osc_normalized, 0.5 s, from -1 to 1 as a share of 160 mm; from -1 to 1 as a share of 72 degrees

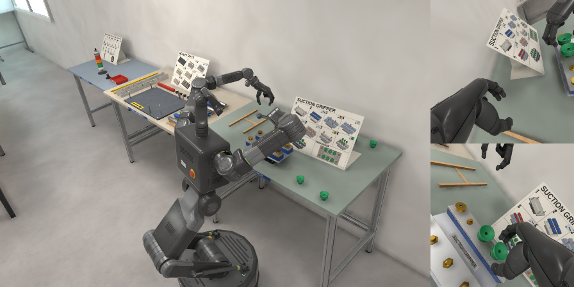R 506 -25 978, 1 -2 -100, 87 50 0, 55, tips 15 12 124, 24 81 125, 6 83 125, -10 40 61, -22 40 55. L 621 260 1042, 0 -1 -100, -70 71 -1, 47, tips 15 -16 124, 24 -77 125, 6 -77 125, -10 -41 66, -22 -40 59. Base. Camera -577 -1288 2066, 39 74 -55, 85 -52 -11

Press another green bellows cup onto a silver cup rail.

[-0.046, -0.136, 0.217, 0.000, 0.000, 0.000, -0.15, 0.000, 0.000, 0.000, 0.000, 0.000, 0.000, -0.003, -0.006, -0.001, 0.000, 0.011, 0.026, 0.000, 0.000, 0.000, 0.001, 0.002, -0.001, 0.000, 0.000, 0.000, 0.03, 0.000, 0.000, 0.000, 0.000, 0.000, 0.000, 0.000, 0.000, 0.000, 0.000, 0.000, 0.000, 0.000, 0.000, 0.000, 0.000, 0.000, 0.000]
